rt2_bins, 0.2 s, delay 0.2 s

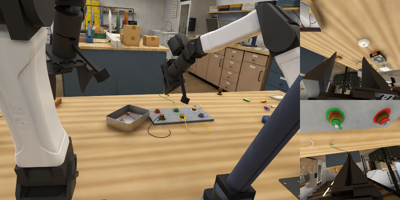R 560 -51 66, 68 23 -70, -30 95 2, 2. L 309 295 157, 36 22 -91, -56 82 -3, 75. Camera -230 208 338, 91 -22 -35, -21 -98 6

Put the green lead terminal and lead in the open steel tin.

0 116 131 158 126 132 129 255 128 128 128 128 128 128 0
